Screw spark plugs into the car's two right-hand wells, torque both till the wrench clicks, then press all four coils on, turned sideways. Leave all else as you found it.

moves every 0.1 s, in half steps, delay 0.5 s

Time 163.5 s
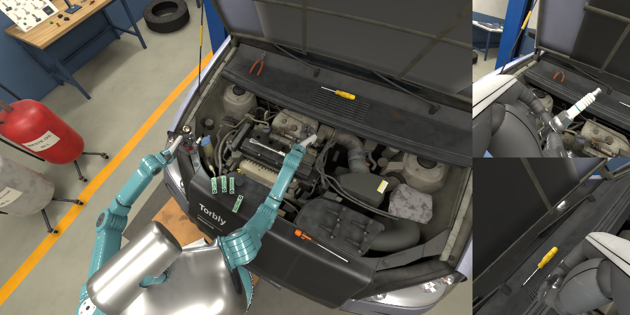C562 R578732420491509599600500509000t516544623i517552624m507545562e524760314 L450709382587546515513506401001t518466606i519443607m507455563e367717300

hold
hold
Lt501495498i501507497
hold
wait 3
Re510498494
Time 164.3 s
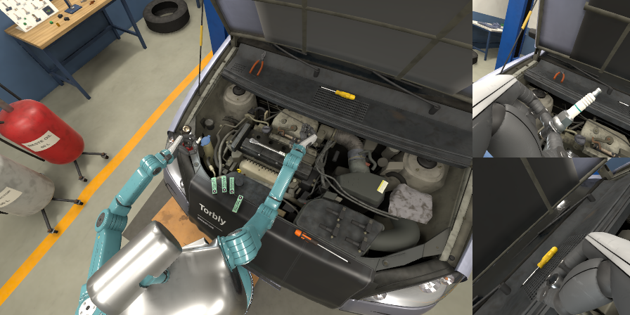C562 R578732420491509599600500509000t516544623i517552624m507545562e524760314 L450709382587546515513506401001t518466606i519443607m507455563e367717300

Re534496481
Re552492471
Re557486468
Re557480471
Re557476471
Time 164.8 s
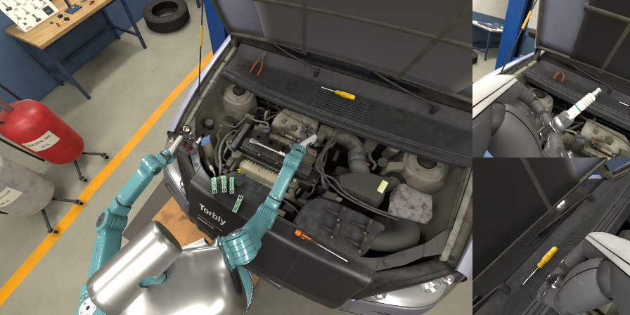C562 R578732420491509599600500509000t516544623i517552624m507545562e524760314 L450709382587546515513506401002t518466606i519443607m507455563e367717300

Re557472474
Re551470479
hold
Re512492495
hold
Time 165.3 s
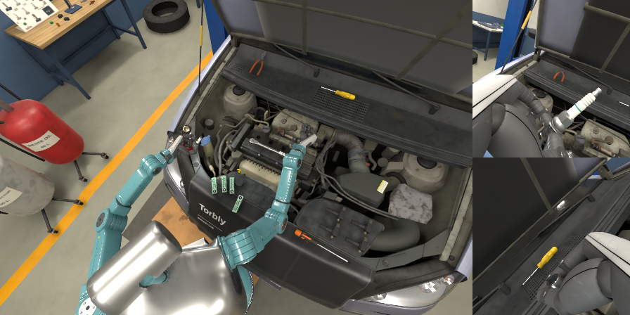C562 R578732420491509599600500509000t516544623i517552624m507545562e536757308 L450709382587546515513506401002t518466606i519443607m507455563e367717300

hold
R500500500t504528485i506472483
Rt501511496i502488495
Rt500499500i500501500
Rt500499500i500501500
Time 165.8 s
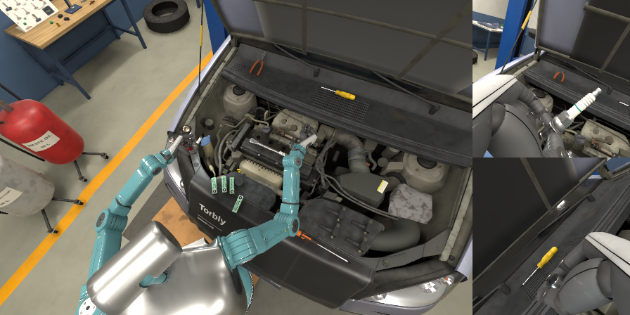C562 R578732420491509599600500509000t516544623i517552624m507545562e545752303 L450709382587546515513506401002t518466606i519443607m507455563e367717300

Rt501499500i500501500
Rt501498500i500502500
Rt500496500i499503500m500500501
Rt499495500i499504500m500500504
Rt499495501i499504501m500499504
Rm500499507
hold
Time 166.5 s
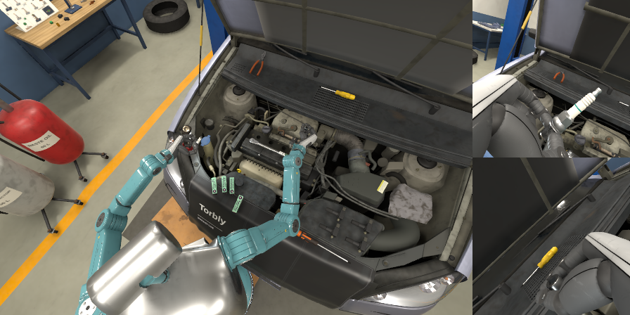C562 R578732420491509599600500509000t516541623i517554625m507545562e545752303 L450709382587546515513506401002t518466606i519443607m507455563e367717300

Rt500499500i500501500m500501504
Rm500500502
Rm500500502
hold
Rm499500502
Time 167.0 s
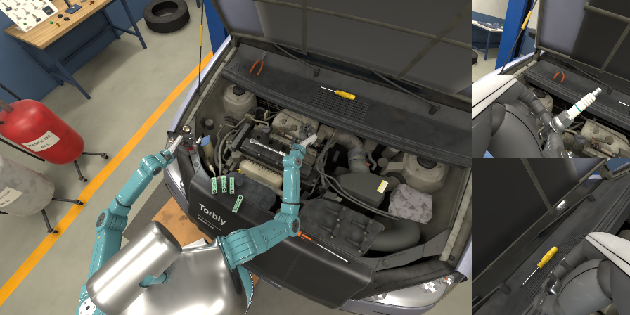C562 R578732420491509599600500509001t516535624i516559625m507544567e545752303 L450709382587546515513506401002t518466606i519443607m507455563e367717300

hold
Rm500500501
R501502502
hold
hold
